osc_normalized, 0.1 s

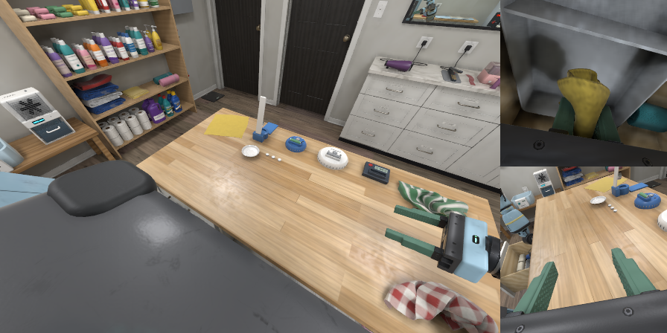R 464 -143 1017, 17 92 -34, 98 -18 -2, 68. L 278 469 530, 39 0 -92, 0 100 0, 18. Base. Head 32 47. Camera 136 42 1392, 58 36 -73, 53 -85 0

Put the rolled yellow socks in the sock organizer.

[0.000, 0.000, 0.000, 0.000, 0.000, 0.000, -0.24, 0.014, -0.002, -0.053, 0.000, 0.000, 0.000, 0.72, 0.000, 0.000, 0.000, 0.000, 0.000]
